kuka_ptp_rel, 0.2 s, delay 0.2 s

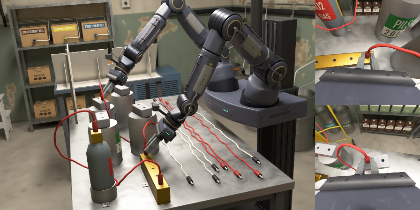R joints -17 42 -16 91 -53 6 45, 671 -151 1035, 71 9 -70, 12 -99 -1, 15. L joints 3 51 -7 104 -22 -18 -8, 601 180 890, 67 -22 -71, -32 -95 0, 15. Torso joints 580. Base. Camera 989 1309 1447, -34 -89 -31, -92 38 -7

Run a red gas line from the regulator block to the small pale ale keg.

R: PTP_REL {A1 -0.45, A2 1.13, A3 -1.22, A4 -0.09, A5 0.01, A6 -1.17, A7 0.61}
R: GRIP(0.4)
L: PTP_REL {A1 0.40, A2 1.04, A3 0.09, A4 -0.48, A5 -0.16, A6 -0.41, A7 -0.02}
L: GRIP(0.4)
